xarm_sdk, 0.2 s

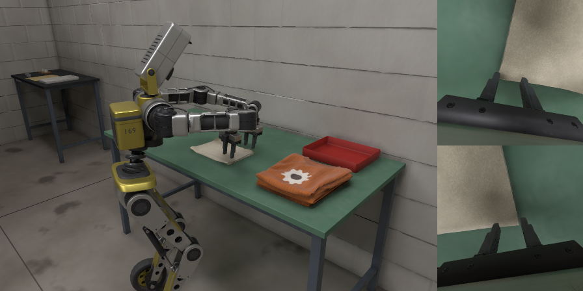R 401 -5 857, -5 13 -99, 33 -93 -14, 40. L 552 58 856, -5 13 -99, -38 92 13, 40. Base. Camera -241 -1408 1506, 36 86 -36, 92 -40 -2
right.set_servo_cartesian([400.7, -5.1, 856.8, -172.2, 0.2, 19.7])
right.set_gripper_position(312)
left.set_servo_cartesian([552.0, 58.1, 856.4, 172.3, 0.2, -157.8])
left.set_gripper_position(312)
base.move(0.0, 0.0, 0.0)

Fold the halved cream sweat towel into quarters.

right.set_servo_cartesian([399.1, -3.5, 854.6, -171.7, 0.1, 21.1])
left.set_servo_cartesian([552.9, 56.6, 854.3, 172.2, 0.0, -158.9])
